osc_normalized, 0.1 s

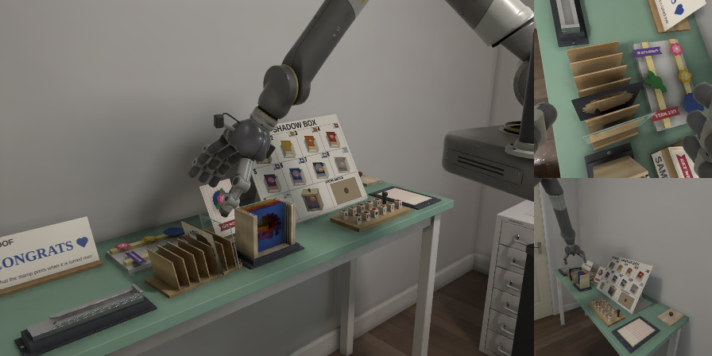R 373 597 197, 15 56 -82, 98 0 18, 133, tips 0 -80 176, 30 77 178, 0 77 178, -30 78 178. Camera -643 906 538, 88 -38 -29, -39 -92 -1

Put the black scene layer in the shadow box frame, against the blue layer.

[-0.016, 0.086, -0.011, -0.041, 0.006, 0.154, -0.76, 0.000, 0.000, 0.000, 0.000, 0.000, 0.000, 0.000, 0.000, 0.000, 0.000, 0.000, 0.000]
